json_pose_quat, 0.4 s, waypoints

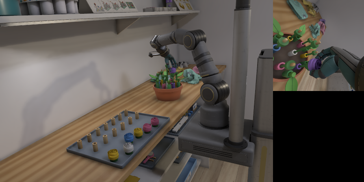R 390 -295 208, -26 4 -97, -15 -99 0, 37, tips 12 14 104, 21 63 105, 5 63 105. Base. Camera -167 1029 524, 51 -81 -30, -85 -51 -8
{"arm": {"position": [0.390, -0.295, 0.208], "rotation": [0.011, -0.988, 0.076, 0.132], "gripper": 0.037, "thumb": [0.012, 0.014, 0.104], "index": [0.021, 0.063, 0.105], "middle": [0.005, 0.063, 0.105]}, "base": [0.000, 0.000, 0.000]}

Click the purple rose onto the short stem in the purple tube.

{"arm": {"position": [0.390, -0.295, 0.198], "rotation": [0.011, -0.988, 0.076, 0.131], "gripper": 0.021, "thumb": [0.016, 0.043, 0.095], "index": [0.018, 0.049, 0.102], "middle": [0.005, 0.047, 0.100]}}
